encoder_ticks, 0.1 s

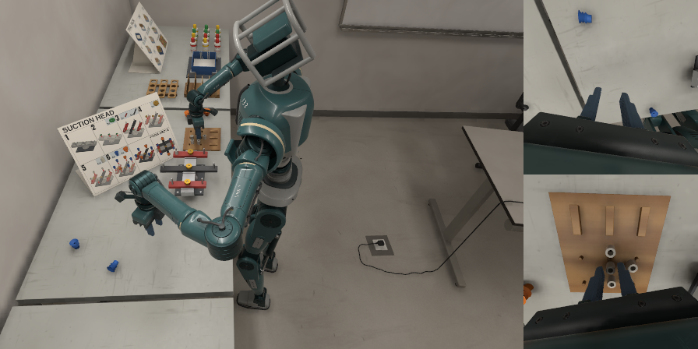R joints 67 52 -96 103 -110 70 24, 418 -239 885, 1 1 -100, -52 86 0, 25. L joints 112 94 -118 122 -94 86 -161, 321 412 1040, 0 0 -100, -16 -99 0, 34. Torso joints 506. Base. Camera -84 974 1970, 9 -69 -72, -97 -21 7
2813,2637,960,3219,797,2848,2324,25,3328,3118,705,3440,976,3028,222,34,506,0,0,2048

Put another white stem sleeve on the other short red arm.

2809,2635,958,3215,789,2843,2323,21,3328,3118,705,3440,976,3028,222,34,506,0,0,2048
